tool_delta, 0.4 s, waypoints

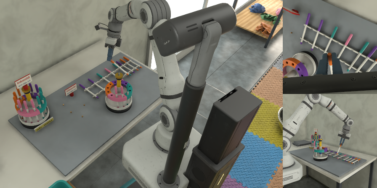R -111 885 1147, -15 95 -26, 17 28 94, 9. Base. Camera 1033, 4 70 71, 100 -6 0

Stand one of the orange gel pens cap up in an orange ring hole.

R487428458512533462498 B500500500
